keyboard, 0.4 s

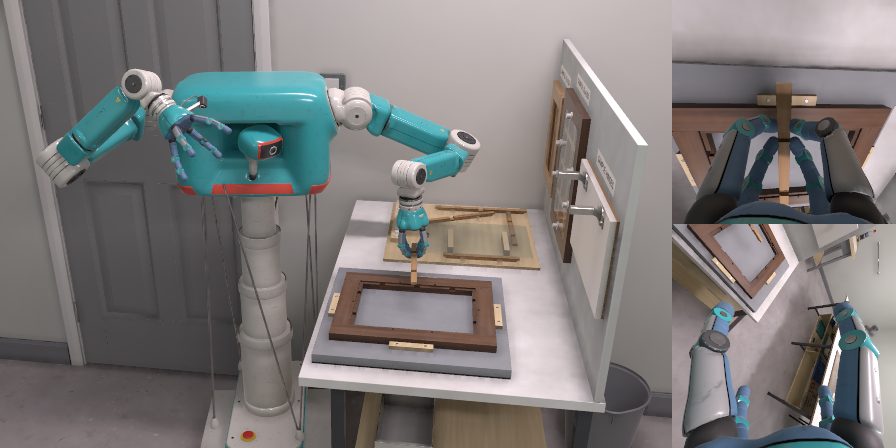R -293 522 1529, 68 62 -40, -23 -34 -91, 126, tips 0 -73 123, 72 0 123, 0 72 123, -72 0 123. L 196 852 1696, 9 100 -2, 77 -6 63, 17, tips 0 15 122, 15 0 122, 0 -15 122, -15 0 122. Base. Camera 1769, 0 41 91, 100 1 0

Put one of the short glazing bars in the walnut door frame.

L> a64 f23 s57 i2 e2 j3 x15
